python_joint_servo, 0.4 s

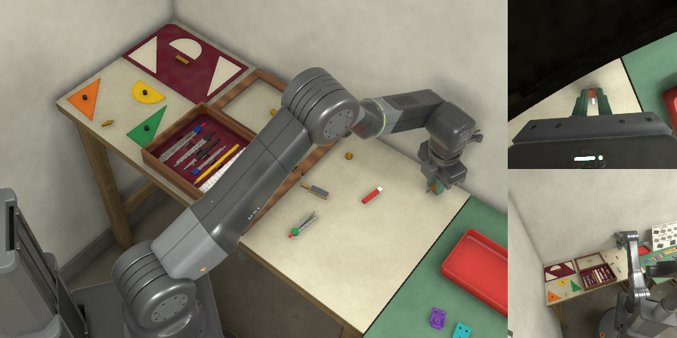R joints -20 60 53 -1 60 8, 732 166 17, 11 2 -99, 21 -98 0, 17. Torso joints 370. Base. Camera 109 -518 1148, 16 59 -79, 97 -25 0
arm.servo_j([-0.342, 1.054, 0.919, -0.020, 1.050, 0.134])
arm.gripper.move(0.017)
torso.move(0.370)
base.move(0.000, 0.000, 0.000)

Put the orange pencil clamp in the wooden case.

arm.servo_j([-0.352, 0.999, 0.970, -0.007, 1.055, 0.029])
arm.gripper.move(0.000)
